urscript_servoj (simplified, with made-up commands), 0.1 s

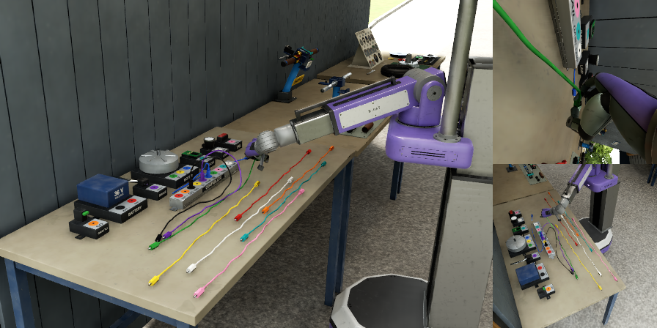R joints -26 72 111 -62 -78 43, 627 75 46, -20 -73 -65, 96 -28 2, 0, tips 16 36 103, 20 60 104, 7 33 71, -8 29 65, -17 31 57. Torso joints 693. Base. Camera 110 1986 805, 27 -89 -37, -96 -29 1
servoj([-0.4451, 1.2493, 0.111, -1.0738, -1.3573, 0.7498])
rq_move(255)
set_thumb([0.016, 0.036, 0.103])
set_index([0.020, 0.060, 0.104])
set_middle([0.007, 0.033, 0.071])
set_ring([-0.008, 0.029, 0.065])
set_little([-0.017, 0.031, 0.057])
set_torso([0.693])
set_base([0.000, 0.000, 0.0000])

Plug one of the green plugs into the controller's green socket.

servoj([-0.4033, 1.3298, 0.104, -0.8640, -1.2230, 0.6286])
rq_move(254)
set_thumb([0.018, 0.044, 0.099])
set_index([0.020, 0.050, 0.099])
set_middle([0.007, 0.033, 0.070])
set_ring([-0.008, 0.029, 0.064])
set_little([-0.016, 0.031, 0.059])
